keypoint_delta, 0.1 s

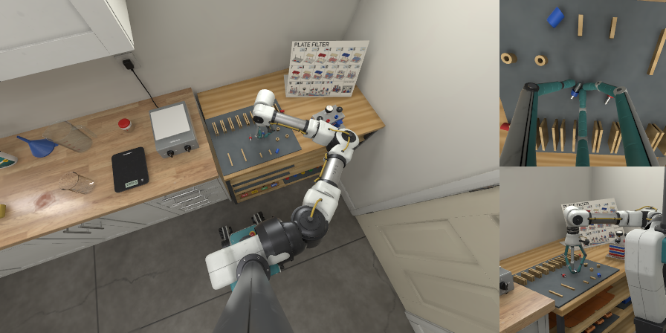R 63 951 555, 0 100 -1, -99 0 11, 13, tips 0 -24 199, 6 3 199, -6 3 200. Base. Camera 973, 0 93 36, 100 0 0

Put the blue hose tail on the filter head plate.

R501501500495500501504500500t500500500i500500500m500500500 B500500500
